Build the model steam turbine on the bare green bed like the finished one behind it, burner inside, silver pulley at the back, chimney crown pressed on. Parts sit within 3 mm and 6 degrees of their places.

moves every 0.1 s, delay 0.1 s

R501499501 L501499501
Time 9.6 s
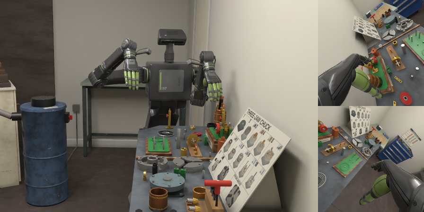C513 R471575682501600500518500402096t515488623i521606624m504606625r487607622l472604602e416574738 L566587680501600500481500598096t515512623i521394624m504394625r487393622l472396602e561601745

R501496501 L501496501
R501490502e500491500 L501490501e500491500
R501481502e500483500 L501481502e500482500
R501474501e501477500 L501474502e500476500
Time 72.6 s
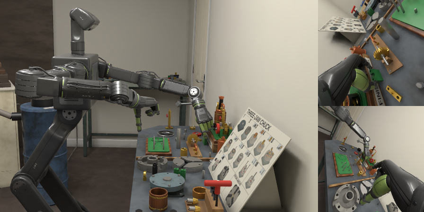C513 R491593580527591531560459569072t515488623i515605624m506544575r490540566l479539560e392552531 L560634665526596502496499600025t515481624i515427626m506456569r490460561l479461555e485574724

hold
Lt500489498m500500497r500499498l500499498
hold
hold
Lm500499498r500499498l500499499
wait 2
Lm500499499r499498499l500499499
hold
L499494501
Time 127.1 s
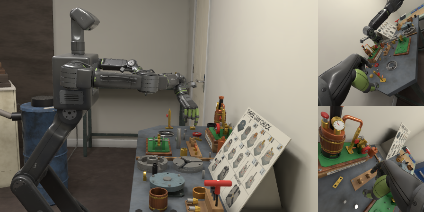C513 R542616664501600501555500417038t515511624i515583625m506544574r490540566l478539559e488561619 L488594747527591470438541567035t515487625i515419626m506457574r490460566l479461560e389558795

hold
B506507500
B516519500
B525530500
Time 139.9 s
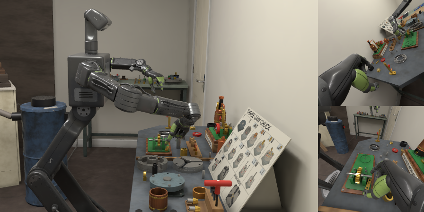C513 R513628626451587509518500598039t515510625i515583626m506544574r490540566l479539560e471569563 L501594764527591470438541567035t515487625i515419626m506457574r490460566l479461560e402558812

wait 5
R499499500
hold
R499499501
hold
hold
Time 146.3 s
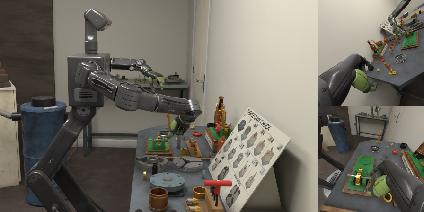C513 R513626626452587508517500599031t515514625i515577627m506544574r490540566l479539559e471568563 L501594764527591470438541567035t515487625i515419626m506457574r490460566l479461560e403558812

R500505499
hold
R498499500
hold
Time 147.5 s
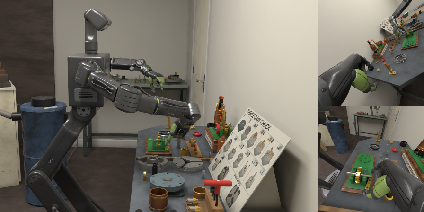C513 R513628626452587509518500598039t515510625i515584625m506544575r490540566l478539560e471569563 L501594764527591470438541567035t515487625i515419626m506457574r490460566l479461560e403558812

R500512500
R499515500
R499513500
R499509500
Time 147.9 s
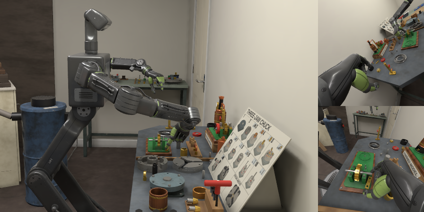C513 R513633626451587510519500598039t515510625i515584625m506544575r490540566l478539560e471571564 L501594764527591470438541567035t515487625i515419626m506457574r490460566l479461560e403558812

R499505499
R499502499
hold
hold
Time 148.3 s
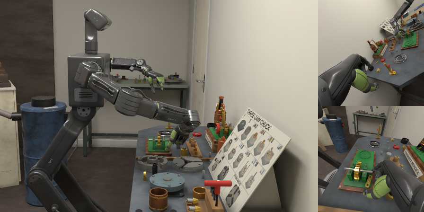C513 R513636626452587510519500598039t515510625i515584625m506544575r490540566l478539560e471573565 L501594764527591470438541567035t515487625i515419626m506457574r490460566l479461560e403558812

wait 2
Rt500506500i500495500
hold
Ri500495500
Rt501504500i500495500
Rt500503500i499495500
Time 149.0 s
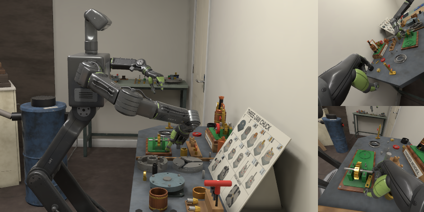C513 R513635626452587510519500598031t515515625i515579625m506544575r490540566l478539560e471573565 L501594764527591470438541567035t515487625i515419626m506457574r490460566l479461560e403558812

Rt500503500i500495500
Rt500504500i500495500
Rt500504500i500495500
Rt500502500i500498500
Rt500506499i500495499m500500498r500500498l501500499
Rt500509498i501492498m500500497r500500497l501500497
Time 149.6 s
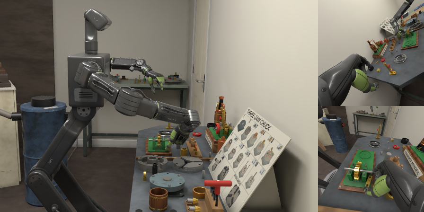C513 R513635626452587510519500598026t515518625i515574626m506544575r490540566l478539560e471573565 L501594764527591470438541567035t515487625i515419626m506457574r490460566l479461560e403558812

Rm500500497
Rt500510499i501491499m500500497r500500497
Rt500508499i501493499m500500497r500500497l500500498
Rt500507499m500500497l500500498
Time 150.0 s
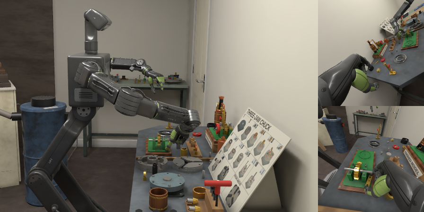C513 R514635626452587510519500598022t515521624i515571625m507544571r490540562l479539557e471573565 L501594764527591470438541567035t515487625i515419626m506457574r490460566l479461560e403558812

Rt500507499i501494499m500500497r500500497l500500498
R499502499t499506499i500494499m500500497l500501498
R503498499
R509491498t499505499m500500497r500501498l501501498
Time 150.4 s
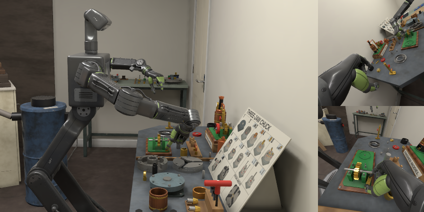C513 R514635626452587510519500598016t516525624i516568625m507544567r490540559l479540554e471573565 L501594764527591470438541567035t515487625i515419626m506457574r490460566l479461560e403558812

R510479498500499500500e507489503
R504467501500498500500t500502500i500498500m500501498l500501498
R494464505501494499500t500501500i500499500m500501500r499502500l500501500
R484469509502489499500m500500502r499501501l500500501
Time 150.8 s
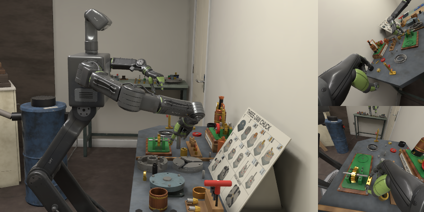C513 R517625626452587508517500599016t515525624i515567625m507544564r491541558l479541552e473569565 L501594764527591470438540567035t515487625i515419626m506457574r490460566l479461560e403558812

R480478510502488499500r500501502l500499502
R483489509501489499500t500503500i500497500m500499503r500500502
R488499506501492499500
R494506503t500503501i500498501m500500508r500499507l501499506
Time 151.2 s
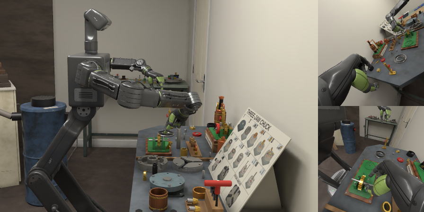C513 R510618630452588502500498600013t515527624i515566625m507544567r490542560l478540554e473566565 L501594764527591470438541567035t515487625i515419626m506457574r490460566l479461560e402558812

R498507500t500503501i500497501
Rt500504500i500496500r500499505
R499500499t500505500i501494500
Rt500506500i501494500
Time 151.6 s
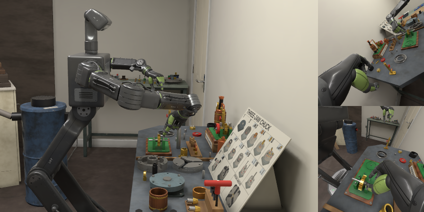C513 R509620630452588502499497600008t515530625i515562625m507544574r490540566l479539560e473567565 L501594764527591470438541567035t515487625i515419626m506457574r490460566l479461560e403558812

hold
Rt499505500i500494500
Rt499506500i500494500
Rt500506500i501494500
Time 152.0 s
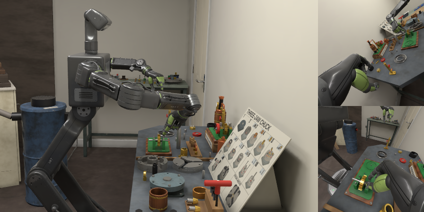C513 R509620630452588502499497600000t515536625i516556626m507544574r490540566l479539560e473567565 L501594764527591470438541567035t515487625i515419626m506457574r490460566l479461560e403558812

Rt500506499
Rt501505498i501493498m500500499l500500499
Rt501506498m500500497r500500497l500500498
Ri501494498l500500497
R499498499m500500497r500500498l500500498
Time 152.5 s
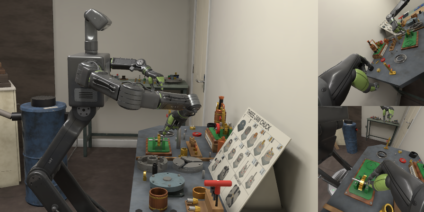C513 R509620630452588502499497600000t515540624i517551626m507544573r490540566l479539559e473567565 L501594764527591470438541567035t515487625i515419626m506457574r490460566l479461560e403558812

R500490499500501499500t500499499i500502500m500500499
R502483498501502497500t500484501i498519502m500500502r500500501l500500501
R509489494502507491500t500477501i498526501m500500503r500500502l500500502
R517503490504512484500t500475500i499522500
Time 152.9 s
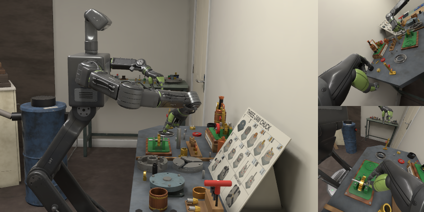C513 R510616630454589503500497600000t515538624i517555626m507544571r490540564l479539557e472566564 L501594764527591470438541567035t515487625i515419626m506457574r490460566l479461560e403558812

R522513486505516479500i499515498r500500502
R524517486505517478500
R522518487504516479500
R520517489504514481500
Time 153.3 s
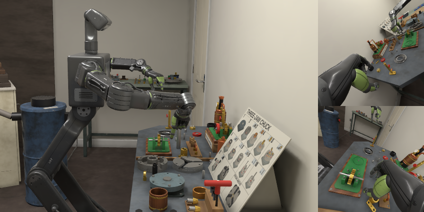C513 R520621626482597516519487597033t515514624i515579626m507544574r490540566l478539559e463567557 L501594764527591470438541567035t515487625i515419626m506457574r490460566l479461560e403558812

R515516492503511485500
R510515494502508489500
R505513497501504494500
R502509499
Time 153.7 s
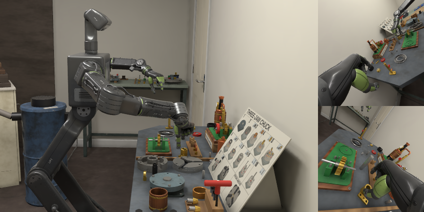C513 R528628623507597522531477592035t515513624i515581625m507544574r490540566l478539559e456570554 L501594764527591470438541567035t515487625i515419626m506457574r490460566l479461560e403558812

R500504500
R499501500
hold
hold
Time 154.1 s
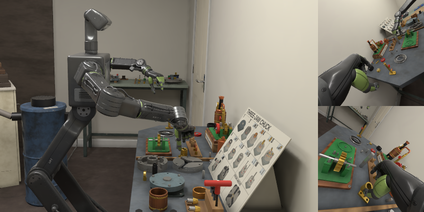C513 R529631622509597523532476592035t515513624i515581625m507544574r490540566l478539559e456571554 L501594764527591470438541567035t515487625i515419626m506457574r490460566l479461560e403558812

hold
R499505500501501500500e501499500
R499510500501502500500
R499511500
R500510500
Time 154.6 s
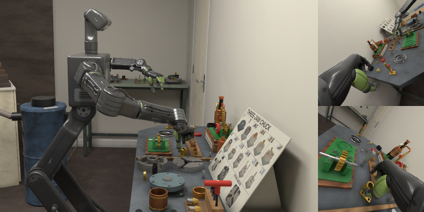C513 R529633622509597523533475591035t515513624i515581625m507544574r490540566l478539559e456571554 L501594764527591470438541567035t515487625i515419626m506457574r490460566l479461560e403558812

R500507500
R499504500
R499502500
hold
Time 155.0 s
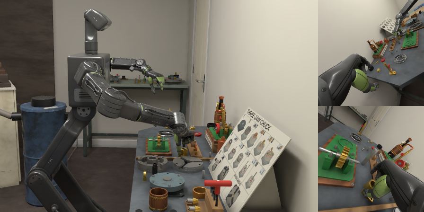C513 R529636623509597523533475591035t515513624i515581625m507544574r490540566l478539559e456573555 L501594764527591470438541567035t515487625i515419626m506457574r490460566l479461560e403558812

hold
hold
hold
R493501499
R487501498
